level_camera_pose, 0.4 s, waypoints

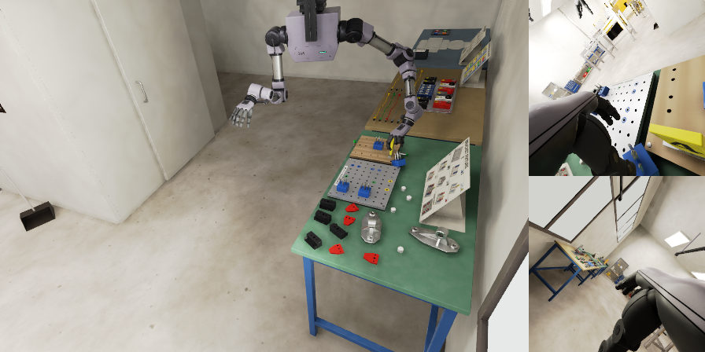R -212 747 1472, -31 84 -44, -29 -53 -80, 96, tips 15 -12 123, 26 105 124, 5 106 125, -16 106 122, -40 102 103. L 641 1045 1552, -3 98 -21, 94 10 33, 69, tips 15 -4 124, 24 -89 126, 5 -89 125, -11 -40 66, -27 -38 59. Base. Camera 1152, -8 60 80, 99 13 0
R447687618469584456471447420096t500500500i500500500m500500500r500500500l500500500 L660761638497598479594510533069t500500500i500500500m500500500r500500500l500500500 B500500500

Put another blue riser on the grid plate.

R447687618468584456471447420096 L663769639499597477590511543069t500501500l500500499
